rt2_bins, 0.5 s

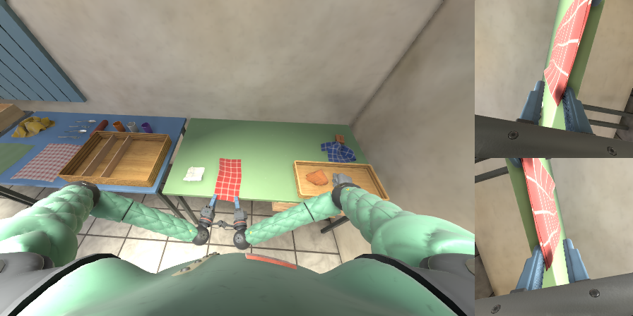R 495 8 809, 99 15 -5, 6 0 100, 26. L 507 128 809, 96 -27 -5, -5 0 -100, 26. Base. Head 0 52. Camera 136 2 1668, 61 0 -79, 0 -100 0

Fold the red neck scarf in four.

0 128 128 125 127 127 128 254 128 128 125 128 129 128 255 128 128 128 128 128
